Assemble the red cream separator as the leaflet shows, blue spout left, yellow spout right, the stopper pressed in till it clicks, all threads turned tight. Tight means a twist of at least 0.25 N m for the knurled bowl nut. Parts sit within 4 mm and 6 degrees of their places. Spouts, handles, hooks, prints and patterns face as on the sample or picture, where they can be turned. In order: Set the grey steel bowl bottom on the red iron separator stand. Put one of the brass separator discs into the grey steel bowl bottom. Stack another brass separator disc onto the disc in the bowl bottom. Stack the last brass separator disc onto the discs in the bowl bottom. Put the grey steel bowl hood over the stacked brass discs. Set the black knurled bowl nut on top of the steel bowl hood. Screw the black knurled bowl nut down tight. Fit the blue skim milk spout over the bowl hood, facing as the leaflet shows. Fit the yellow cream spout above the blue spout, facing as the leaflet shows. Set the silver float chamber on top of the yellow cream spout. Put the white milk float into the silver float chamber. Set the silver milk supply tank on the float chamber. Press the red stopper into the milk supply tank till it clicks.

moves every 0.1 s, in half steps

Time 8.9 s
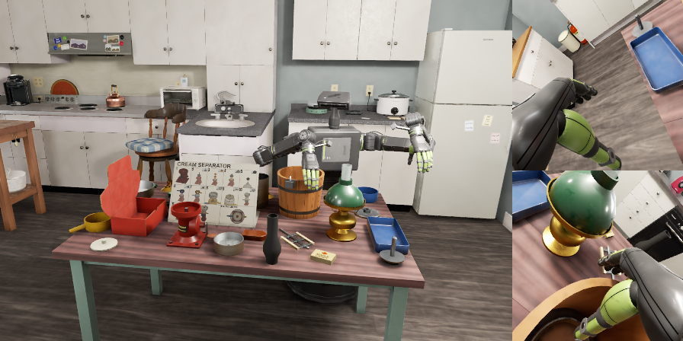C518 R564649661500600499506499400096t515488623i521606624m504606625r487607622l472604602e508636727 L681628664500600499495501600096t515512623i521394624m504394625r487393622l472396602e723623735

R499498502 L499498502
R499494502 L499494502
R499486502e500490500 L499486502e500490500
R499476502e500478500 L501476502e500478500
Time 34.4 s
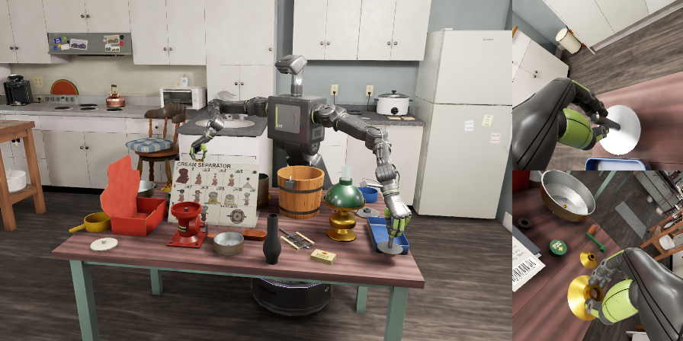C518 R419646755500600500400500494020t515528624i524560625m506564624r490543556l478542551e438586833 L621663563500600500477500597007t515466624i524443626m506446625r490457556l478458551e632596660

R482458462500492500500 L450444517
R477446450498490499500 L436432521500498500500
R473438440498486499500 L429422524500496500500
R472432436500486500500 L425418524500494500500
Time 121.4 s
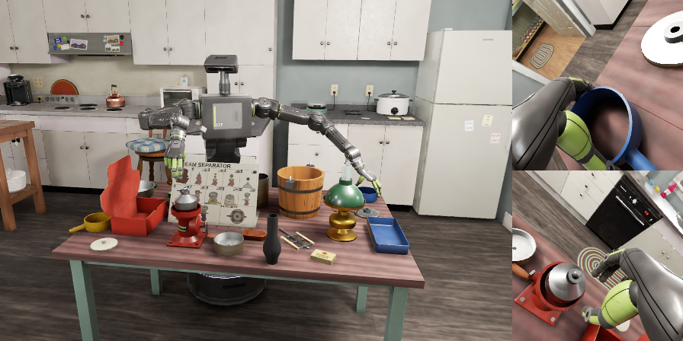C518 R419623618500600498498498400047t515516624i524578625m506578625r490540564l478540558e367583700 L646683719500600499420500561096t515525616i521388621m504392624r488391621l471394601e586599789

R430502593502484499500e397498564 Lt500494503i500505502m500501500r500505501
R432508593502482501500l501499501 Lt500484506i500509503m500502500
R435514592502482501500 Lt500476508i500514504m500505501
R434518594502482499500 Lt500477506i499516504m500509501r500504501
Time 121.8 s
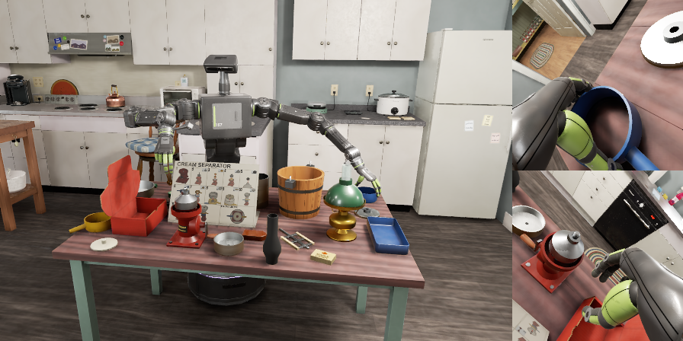C518 R405624637500600498511498401047t515516624i524578625m506578625r490540566l479539559e346583716 L646683720499600499420500561096t516519619i521389621m504391624r488394621l472397603e586599789

R437522592502482499500 Lt499481505i499517505m500511502r500506502
R440528593502482501500 Lr500507502
R447534591502482501500 L498492499501500498500t498483504m501512502
R452542590502482499500 L498480499
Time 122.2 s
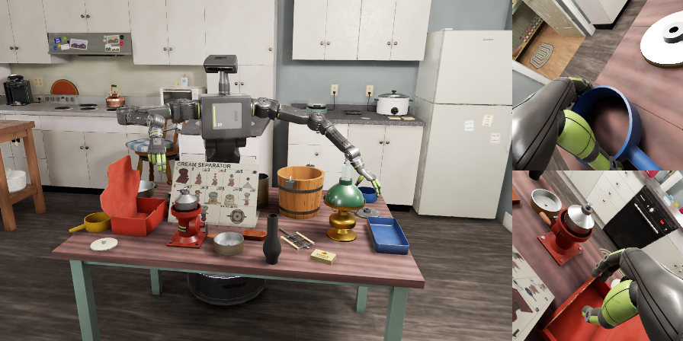C518 R392630657500600498524498403047t515516624i524578625m506578625r490540566l479539559e332583736 L646682719499600500421500561096t517518620i521389621m504391624r487395622l472397603e586599789

R458552590502482499500 L495458496500502500500
R467560588500482500500 L486436490500504500500t496483503r501506501
R476570585500482500500 L475418478
R485578577501484498500 L461410468500504500500
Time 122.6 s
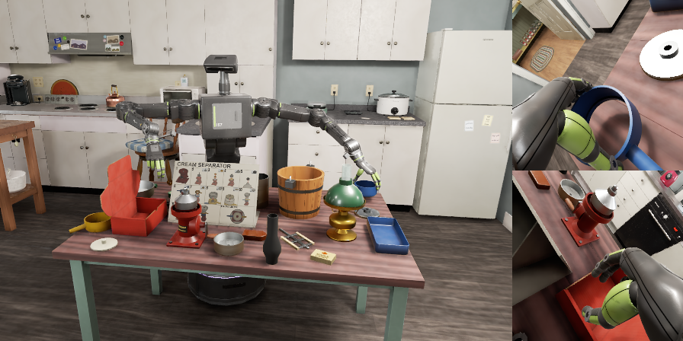C518 R385642674500600498535499406047t515516624i524578625m506578625r490540566l479539559e325580754 L644673718500600500422500562096t517518620i521389621m504390624r488394622l472397603e587594793

R494584571502484499500 L455406462500506500500t495485503i499518505r501507502
R501588565502482501500 L453406462500506500500
R504590561500482500500 L451408459499506502500
R506592560500484500500 L448410456499508502500
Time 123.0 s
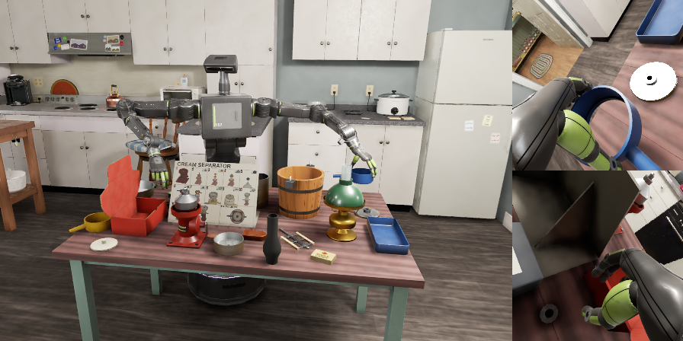C518 R385663690500600499549499413047t515516624i524578625m506578625r490540566l479539559e324579758 L633650708500600500424500565096t516518620i521389621m504391624r488394622l472397603e588588796

R506584554500488500500 L445412453500508500500t495485503m501513501
R504576545500492500500 L443414453500506500500
R501558532 L441418450500506500500e499484466
R502540515500498500500 L439420450500506500500
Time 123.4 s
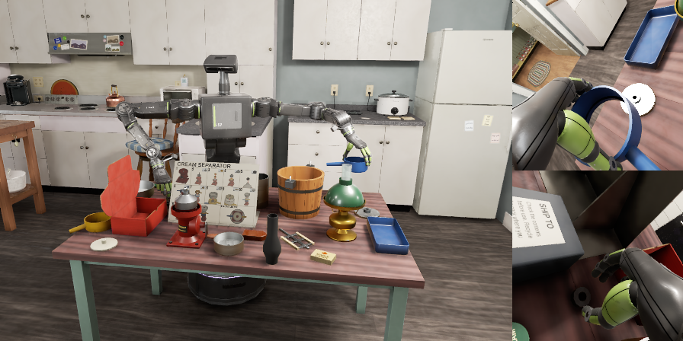C518 R386680700500600499554499416047t515516624i524578625m506578625r490540566l479539559e325583754 L621632698500600500428501569096t515518620i521389621m504391624r488394622l472397603e588586791

R501522504 L438422447499506502500t495486503
R499508502 L438424447499506502500
L436424447500506500500
L434426446500506500500
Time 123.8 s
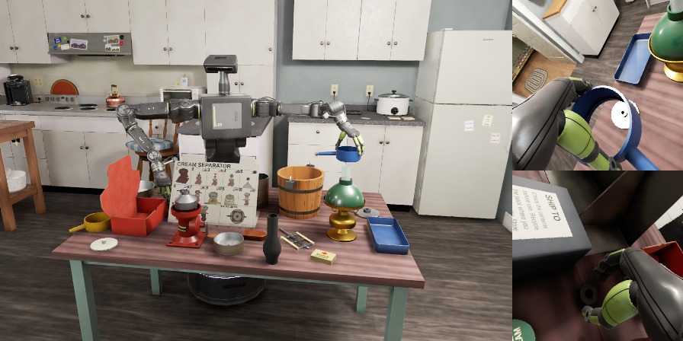C518 R386683700500600500555499416047t515516624i524578625m506578625r490540566l479539559e325584752 L607615686500600499431500572096t514519620i521390621m504391624r488394622l472397603e587583780

L434426446500506500500t496487503m501513502
L436426447500506500500
L439432450500506500500e475470441
L447442458500506500500e475470447
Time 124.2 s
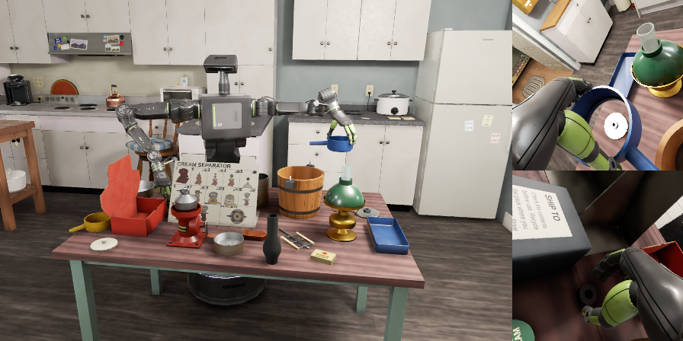C518 R386683700500600500555499416047t515516624i524578625m506578625r490540566l479539559e325584752 L594600674500600500434500575096t514519620i521390621m504391624r488394622l472397603e582577766

L461454470e479478463
L474470480500502500500
L488484490t497487503
L497492497
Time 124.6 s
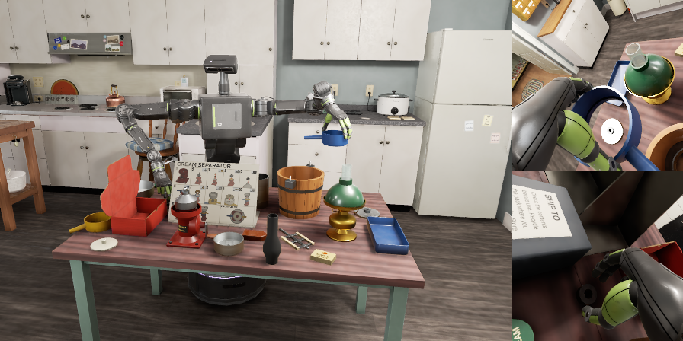C518 R386683700500600499555499416047t515516624i524578625m506578625r490540566l479539559e325584752 L587593669500600500436500577096t514519620i521390621m504391624r488394622l472397603e578574759

hold
hold
Lt498487503
hold
hold
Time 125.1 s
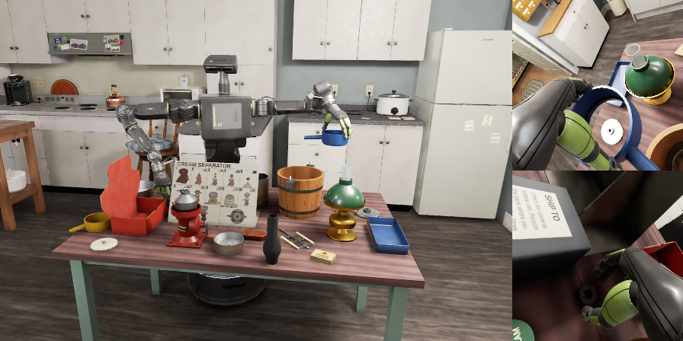C518 R386683700500600499555499416047t515516624i524578625m506578625r490540566l479539559e325584752 L587593669500600500436500577096t515519620i521390621m504391625r488395622l472397603e578574759

R502500501 L501500504
hold
L501498502
hold
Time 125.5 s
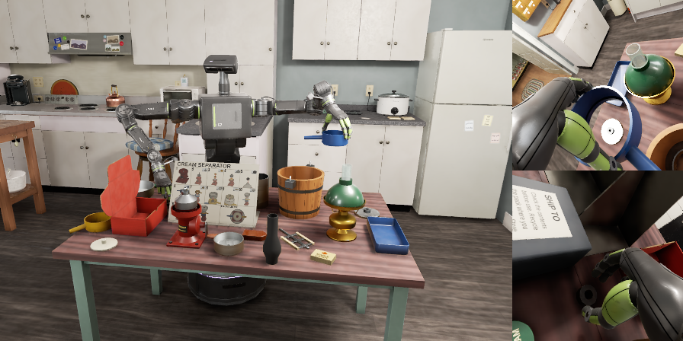C518 R386683700500600499555499416047t515516624i524578625m506578625r490540566l479539559e325584752 L587593669500600500436500577096t515519620i521390621m504391625r488395622l472397603e578574759

hold
R498510499
R498522499t500505500i500495500m500495500
R498526499
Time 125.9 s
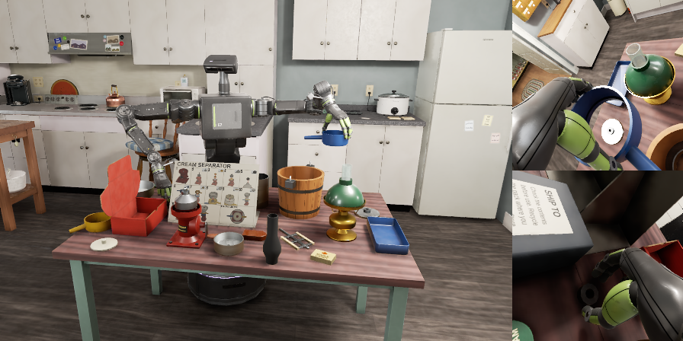C518 R386686700500600499555499416046t515517624i524577625m506577625r490540566l479539559e326585750 L587593669500600500436500577096t515519620i521390621m504391625r488395622l472397603e578574759

R499524502499500502500t500505500i500495500m500495500 Lt498487503i499518505r500508502
R501514502t500504500i500495500m500495500
R499504502t500504500i500495500m500495500
Rt500504500i500495500m500495500
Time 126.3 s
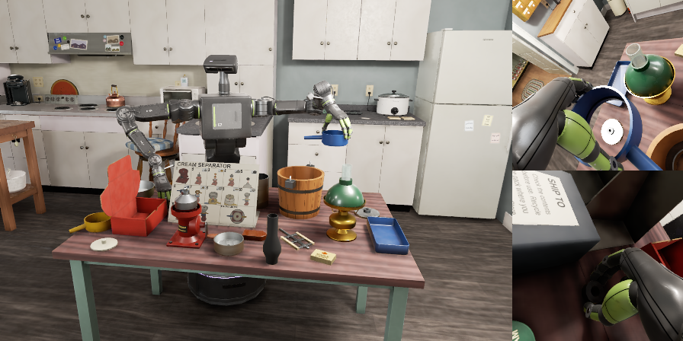C518 R386689699500600499555500416034t515522625i524571625m506571625r490540566l479539559e327587748 L587593669500600500436500577096t517519620i521390622m504391625r488395622l472397603e578574759

Rt500505500i500494500m500495500
Rt500500499i500494500m500499500
Rt501507499i499497499m500497499 Lt496486503i499517505r501507502
Rt501514497i499495498m500495498r500500497l500500498
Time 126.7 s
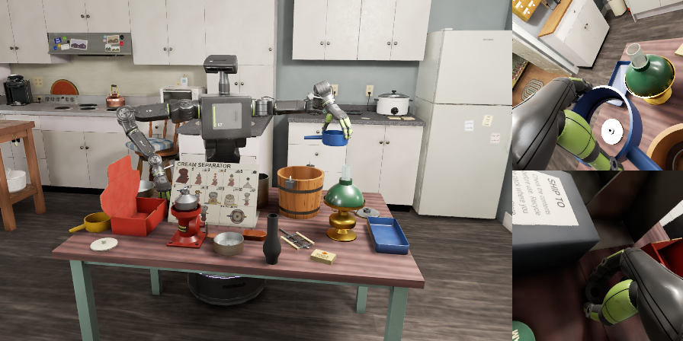C518 R386689699500600499555499416031t515522625i525567626m506568626r490540566l479539559e327587748 L588593669500600500436500577096t517519620i521390621m504391625r488395622l472397603e578574759

R499498502t502520495i498493497m500492497l501500497
R499486502
R500472500500498500500i498491498m500491497r500500497l501501497
R500452500500494500500
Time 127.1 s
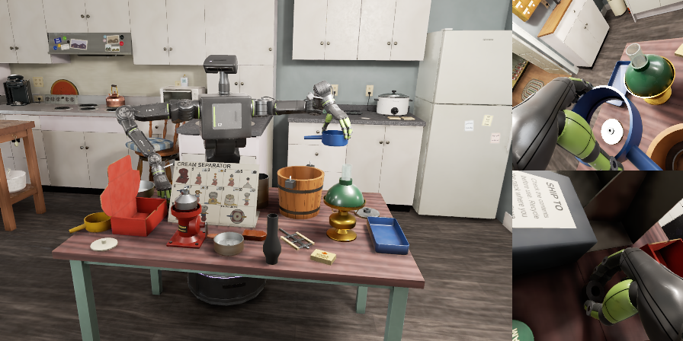C518 R386687699500600499555500417028t515525624i524568625m506568625r491540562l479539556e326586750 L587593669500600500436500577096t517519620i521390621m504391625r488395623l472397603e578574759

R499432498500492500500r500500497l500500498
R493422488498492499500r499500497l500500498 Lt495486503r501507501
R489422478500492500500
R486424467500490500500t501517496r500501497l500501498
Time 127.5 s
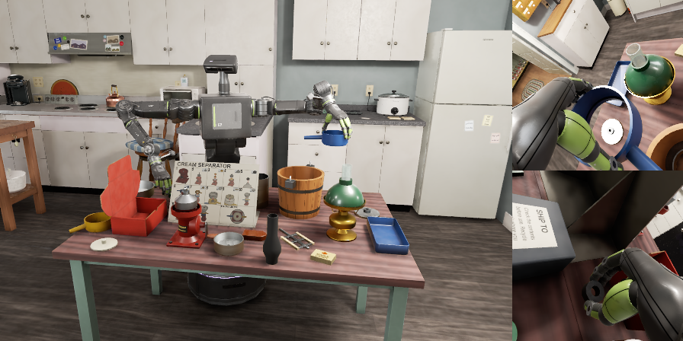C518 R384671697499600499560500420028t515525624i524568625m506568625r490540559l479540553e324579758 L587593669500600500436500577096t516519620i521390621m504391625r488395622l472397603e578574759

R481424455500490500500
R480426447500490500500
R486426438500490500500r499501499l500501499
R497424429501488498500
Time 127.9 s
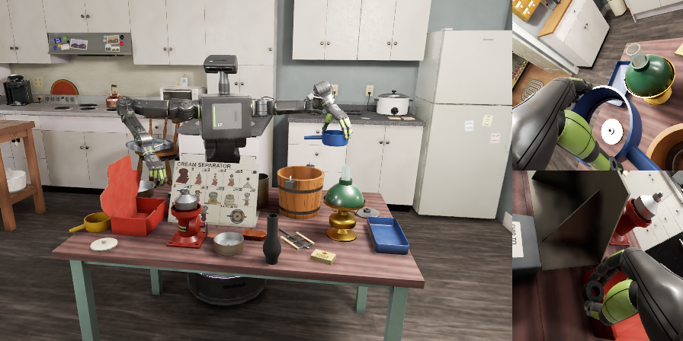C518 R380655685499600499566500425028t515525624i524567625m506568625r490541557l479541552e324576759 L587593669500600500436500577096t516519620i521390621m504391625r488395622l472397603e578574759

R509426424501488498500
R518432422500488500500i499491498r500502499l500501499
R527436420500488500500
R530440423500490500500
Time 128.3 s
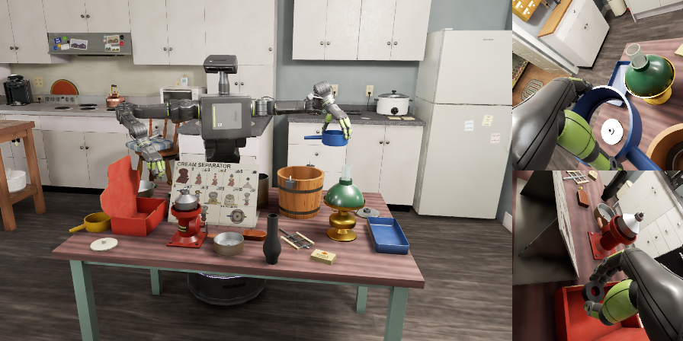C518 R384640667500600500572500431028t515525624i524567626m506568625r490543556l478542551e327583747 L587593669500600500436500577096t516519620i521390621m504391625r488395622l472397603e578574759

R527448433
R521458448498498501500
R514468465
R510480480
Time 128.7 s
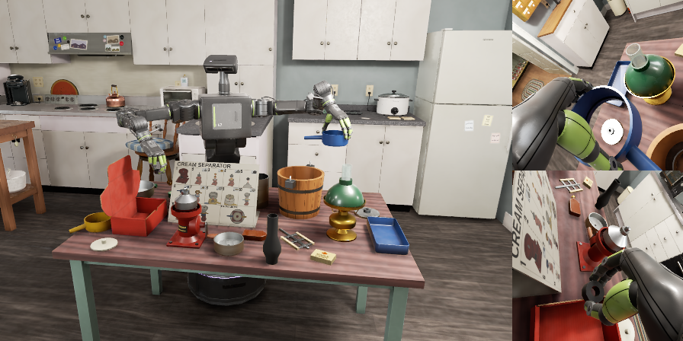C518 R389631655500600499574500433028t515525624i524567626m506568625r490543556l478542551e332587735 L587593669500600500436500577096t516519620i521390621m504391625r488395622l472397603e578574759

R504490493
hold
R499498502
hold
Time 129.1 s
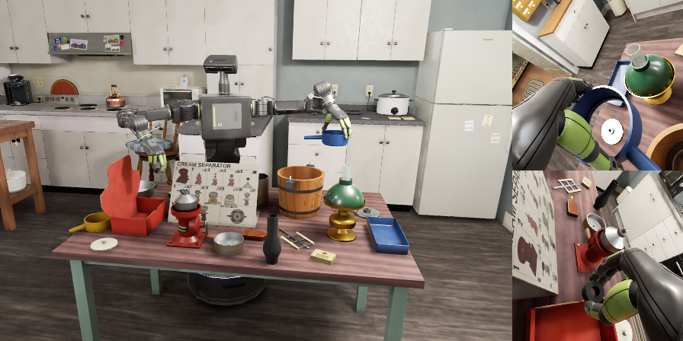C518 R389630654500600499574499433028t515525624i524567626m506568625r490543556l478542551e333587734 L587593669500600500436500577096t516519620i521390621m504391625r488395622l472397603e579574760

B500500502
B500500511
B500500526
B500501542
